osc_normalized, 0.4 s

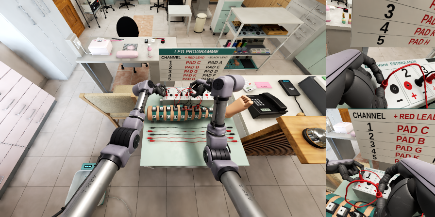R 619 -157 1072, -15 58 -80, 99 5 -15, 0, tips 15 36 108, 22 56 110, 5 46 62, -12 43 55, -28 41 50. L 721 -21 939, -16 -73 -67, -99 7 15, 0, tips 15 -39 109, 22 -60 109, 5 -45 62, -12 -44 55, -28 -41 51. Base. Head 0 60. Camera 227 0 1579, 50 0 -87, 0 -100 0

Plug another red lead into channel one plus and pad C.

[0.000, 0.000, 0.000, 0.000, 0.000, 0.000, 0.99, 0.000, 0.000, 0.000, 0.000, 0.000, 0.000, 0.000, 0.000, 0.000, 0.000, 0.000, 0.000, 0.000, 0.000, 0.000, -0.004, 0.001, -0.013, 0.000, 0.000, 0.000, 1.00, 0.009, -0.054, -0.037, 0.000, 0.052, -0.036, 0.000, 0.000, 0.007, -0.001, 0.000, 0.007, 0.000, 0.000, 0.000, 0.000, 0.000, 0.000, 0.000, 0.000]
